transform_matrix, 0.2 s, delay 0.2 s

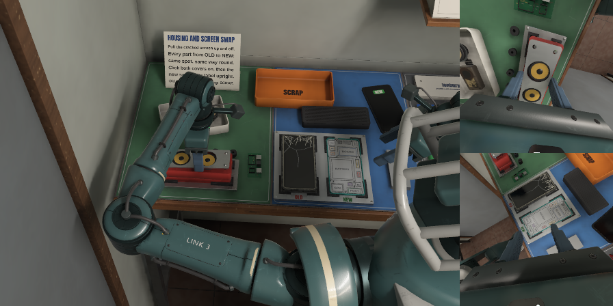R 349 -29 137, 30 51 -81, 86 -51 -1, 57. L 453 354 69, 0 0 -100, -97 23 0, 52. Base. Camera -307 417 1010, 62 -11 -77, -17 -98 0
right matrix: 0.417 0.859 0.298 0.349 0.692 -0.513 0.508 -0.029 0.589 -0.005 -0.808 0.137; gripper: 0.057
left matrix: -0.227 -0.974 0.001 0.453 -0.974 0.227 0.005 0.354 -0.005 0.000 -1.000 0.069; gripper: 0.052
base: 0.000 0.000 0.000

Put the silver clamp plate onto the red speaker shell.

right matrix: 0.418 0.858 0.298 0.349 0.692 -0.513 0.508 -0.029 0.589 -0.006 -0.808 0.136
left matrix: -0.229 -0.973 0.012 0.450 -0.973 0.229 0.001 0.355 -0.004 -0.012 -1.000 0.064; gripper: 0.044
